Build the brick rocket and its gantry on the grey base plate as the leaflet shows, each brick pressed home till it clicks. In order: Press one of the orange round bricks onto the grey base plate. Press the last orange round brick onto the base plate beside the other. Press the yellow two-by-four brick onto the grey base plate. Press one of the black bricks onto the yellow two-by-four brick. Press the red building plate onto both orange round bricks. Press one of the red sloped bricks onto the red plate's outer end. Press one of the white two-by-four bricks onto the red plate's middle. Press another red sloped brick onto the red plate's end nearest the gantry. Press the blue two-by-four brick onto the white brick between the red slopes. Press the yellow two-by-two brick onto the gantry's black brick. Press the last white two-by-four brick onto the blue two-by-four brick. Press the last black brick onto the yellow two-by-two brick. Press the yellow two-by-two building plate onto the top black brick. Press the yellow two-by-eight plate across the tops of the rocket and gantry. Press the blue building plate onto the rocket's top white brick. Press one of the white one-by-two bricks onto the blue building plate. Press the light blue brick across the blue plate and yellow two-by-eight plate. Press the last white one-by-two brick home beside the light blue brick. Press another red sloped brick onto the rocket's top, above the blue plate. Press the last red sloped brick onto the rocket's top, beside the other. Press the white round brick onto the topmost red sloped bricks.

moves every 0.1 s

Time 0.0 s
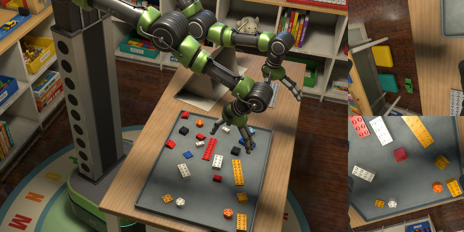C540 R555750513500600500583500444126t500425646i512574647m488574647e498656535 L611749574540588473427548549126t500575645i512426647m488426647e530700628

R497500501t500501500i500499500m500499500 L499500500t500499500i500501500m500501500
R500508501499500498500t500509500i500491500m500491500 L494499501498503497500t500491500i500509500m500509500
R504520500498499494500t500512500i500488500m500488500 L486498503496507493500t500488500i500512500m500512500
R506531500496498490500t500511499i500489499m500489499e480560510 L479498504495512491500t500489500i500511500m500511500
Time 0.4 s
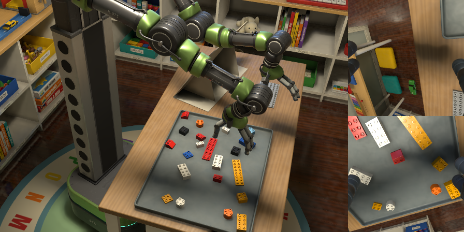C540 R556753513503600499583497445111t500435646i512563647m488563647e497660536 L609749574542586469431552551112t500565646i512436647m488436647e528703630

R504535501495498488500t500510499i500490499m500490499e469576515 L474497505495515490500t500489500i500511500m500511500
R500536504494498487500t500511500i500489500m500489500 L472496505497516491500t500489500i500511500m500511500
R498535505494497486500t500512500i500488500m500488500 L471496506498517491500t500489500i500511500m500511500
R494532507494497485500t500512500i500488500m500488500 L470495506499519491500t500489500i500511500m500511500
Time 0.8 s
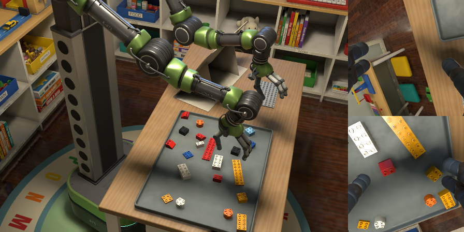C540 R557765514516598493583482448084t500449645i512550647m488550647e487683541 L601747576544580458447560560086t500552646i512449647m488449647e517711636

R486529510493497484500t500512500i500488500m500488500 L467495506500521491500t500489500i500511500m500511500
R478525514493497483500t500512500i500488500m500488500 L464495506501523491500t500489500i500511500m500511500
R466517518492497482500t500512500i500488500m500488500 L463494506503524490500t500489500i500511500m500511500
R456508521492497482500t500503500i500498500m500498500 L462494506505525490500t500489500i500511500m500511500
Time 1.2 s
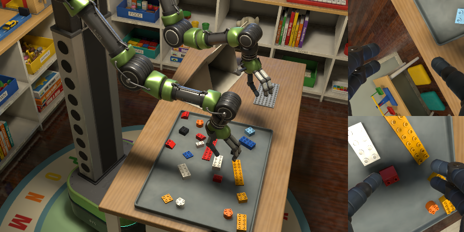C540 R551772518534593486580463453056t500463645i512536647m488536647e469705550 L590745578540576448470564571059t500539646i512462647m488462647e507717642

R445500523492497482500t500501500i500499500m500499500 L461494506507526490500t500492498i500507499m500507499
R435493524492498483500t500504500i500497500m500497500 L458493506510529490500t500496500i500504500m500504500
R426489523493499485500t500516497i500487498m500487498 L454492507512531489500t500491498i500507499m500507499
R421488521494500487500t500505500i500495500m500495500 L452492507515531489500t500499500i500501500m500501500
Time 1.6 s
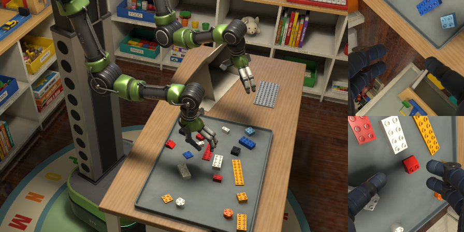C540 R531770526550584479573446458041t500472644i512530646m488530646e440721562 L576742580531577445503557582042t500529645i512470646m488470646e497721647

R419489518495501490500t500509498i500492499m500492499 L451492507517531489500
R418492516496502493500t500495501i500502501m500502501 L450492507518531489500t500503501i500499500m500499500
R417496515496503496500t500496501 L450493507519531489500
R417501514497504498500 L449494507520530490500
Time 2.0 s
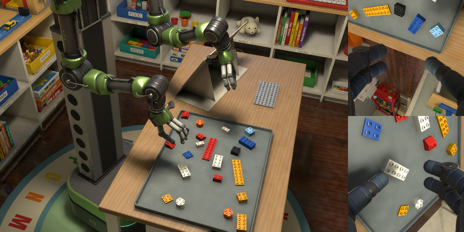C540 R504768532556578474568438460043t500469645i512530647m488530647e411725575 L560740583524584451539538584046t500532645i512469646m488469646e488723652

R417505514498505501500 L448495507520529491500
R418509515499505502500 L447496507520528491500
R419513517500506503500 L447498507520527492500
R421518520501506504500 L451500506518523494500
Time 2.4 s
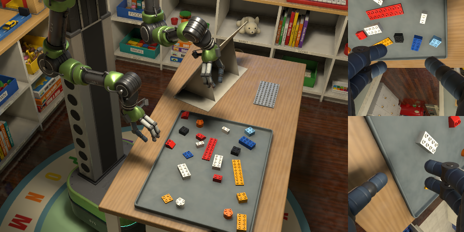C540 R478771537553579470566439456045t500468645i512530647m488530647e388720588 L543739585520591464566514573046t500532645i512469646m488469646e481725658

R423522523501506505500 L459506505514518497500
R426526526502506506500 L471518504510511501500
R429529528502505507500 L482532503508503506500
R434531529502505507500 L491548501507496510500
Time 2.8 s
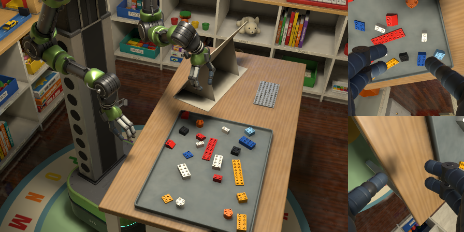C540 R454779546546583469567445451045t500468645i512530647m488530647e372709602 L533745587515595474574507567046t500532645i512469646m488469646e478725662

R441530529502504506500 L497559500507490512500
R451526525502503505500 L500565499509487512500
R463520520502502504500 L501567499510486511500
R478512512 L501565499512486509500
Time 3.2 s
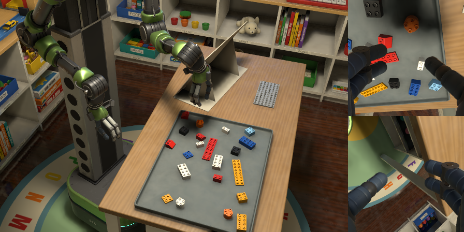C540 R439787554540586469568449447045t500468645i512530647m488530647e365701611 L533765587506599485563508577046t500532645i512469646m488469646e480725658

L501560500512487508500
L500550500511489506500
L500537500508491504500
L499522500505494502500
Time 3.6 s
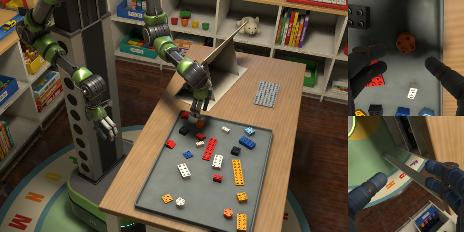C540 R438787555540587470569450447045t500468645i512530647m488530647e365699612 L533781587501600497553502585046t500532645i512469646m488469646e484724651

hold
L499504501
R500501501
hold
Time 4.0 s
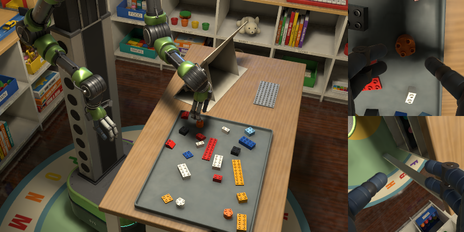C540 R438787555540587470569450447045t500468645i512530647m488530647e365699612 L533782587500600499552501586046t500532645i512469646m488469646e485723649

hold
hold
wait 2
R500502501 L500502501
hold
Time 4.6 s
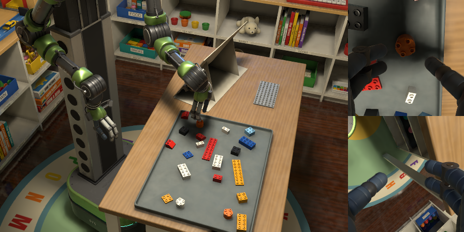C540 R438788555540587470568450447045t500468645i512530647m488530647e364700612 L533782587500600499552501586046t500532645i512469646m488469646e485723649

hold
hold
hold
R499502501
R498506502
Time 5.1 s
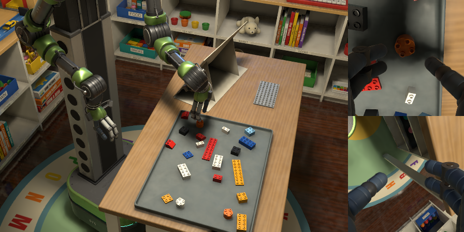C540 R438788555540587470568450447045t500468645i512530647m488530647e364700611 L533782587500600499552501586046t500532645i512469646m488469646e485723649

R497514503500499500500
R496523504
R495532506501498501500
R493540508501498501500
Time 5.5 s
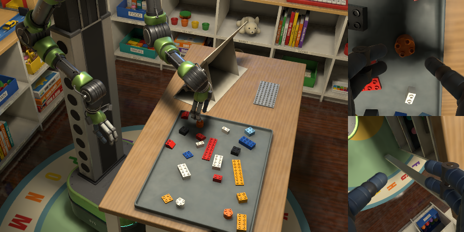C540 R437795557540587471569451448045t500468645i512530647m488530647e365700611 L533782587500600499552501586046t500532645i512469646m488469646e485723649

R490547511501497501500
R486554513501496501500
R481560516501496502500
R477563518501495502500
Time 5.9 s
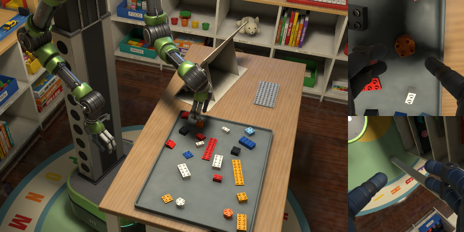C540 R432813561540588473572452450045t500468645i512530647m488530647e367703607 L533782587500600499552501586046t500532645i512469646m488469646e485723649

R472565521501495502500
R467565523501495502500e507511483
R462564525501495502500e507511481
R458561525501495503500e508512481
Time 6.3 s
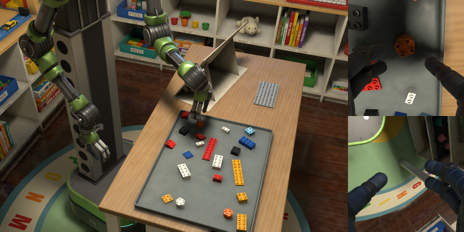C540 R422834568539589476576454454045t500468645i512530647m488530647e369707601 L533782587500600499552501586046t500532645i512469646m488469646e485723649

R453556526502495503500
R451551526502494503500
R448545525501494503500
R448538523501495503500
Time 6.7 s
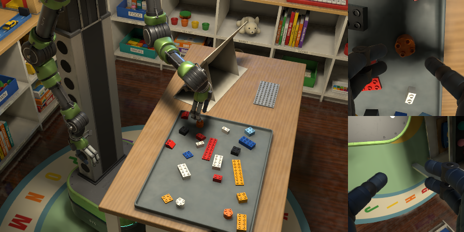C540 R407850577538590480580457458045t500468645i512530647m488530647e372712595 L533782587500600499552501586046t500532645i512469646m488469646e485724649

R448532522501495503500
R450526520501495503500
R453520517501496502500
R456515515501496502500
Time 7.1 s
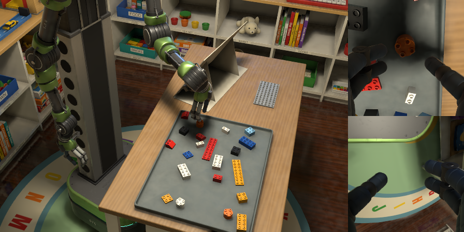C540 R391858584537591483583459462045t500468645i512530647m488530647e377715591 L533782587500600499552501586046t500532645i512469646m488469646e485724649

R461511512501497502500
R467508510501497502500
R473506508
R479504506500498501500
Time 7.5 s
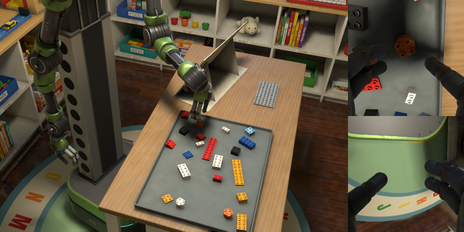C540 R380860587536592485585461464045t500468645i512530647m488530647e379717588 L533782587500600499552501586046t500532645i512469646m488469646e485724649

R486503504
R493503502500499501500
hold
hold
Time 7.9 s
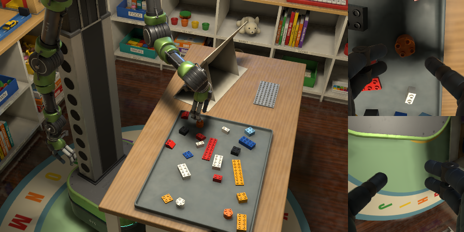C540 R378860588536592485585461465045t500468645i512530647m488530647e381717587 L533782587500600499552501586046t500532645i512469646m488469646e485724649

hold
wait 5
L499507499501500500500
L499513499
L499521499
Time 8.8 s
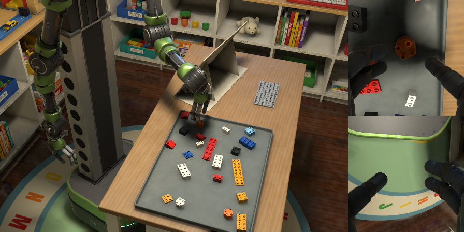C540 R378860588536592485585461465045t500468645i512530647m488530647e381717587 L533785587500600500552500586046t500532645i512469646m488469646e485723649

L500525499
L500525500
L500522500t500496500i500504500m500504500
L500515501t500488500i500511500m500511500
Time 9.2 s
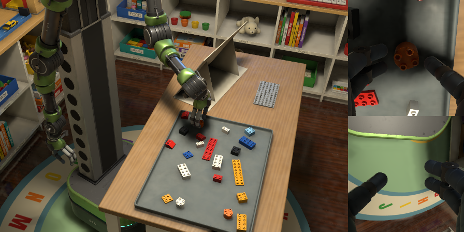C540 R378860588536592485585461465045t500468645i512530647m488530647e381717587 L533792586500600500552500586041t500530645i512471646m488471646e485723647

L500510501t500488500i500511500m500511500
Lt500488500i500511500m500511500
Lt500499500i500501500m500501500
Lt500490496i500507498m500506498
